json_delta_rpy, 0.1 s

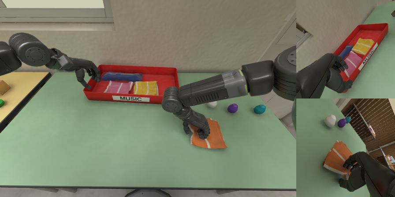R 397 -202 17, -21 -7 -98, 0 -100 8, 36, tips 15 21 124, 21 72 125, 4 73 125, -13 70 122, -28 72 109. L 545 240 176, 2 -8 -100, -88 47 -5, 35, tips 15 -22 124, 21 -72 125, 4 -72 125, -13 -73 122, -27 -75 109. Base. Head 0 40. Camera 140 1 515, 68 0 -73, 0 -100 0

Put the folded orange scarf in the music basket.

{"right": {"position": {"x": 0.1, "y": -0.6, "z": -0.2}, "grip": 0.30, "index": {"index_x": 0.0, "index_y": -1.2, "index_z": -0.6}, "middle": {"middle_x": 0.0, "middle_y": -1.4, "middle_z": -1.0}, "ring": {"ring_x": 0.0, "ring_y": -1.1, "ring_z": 0.0}}}
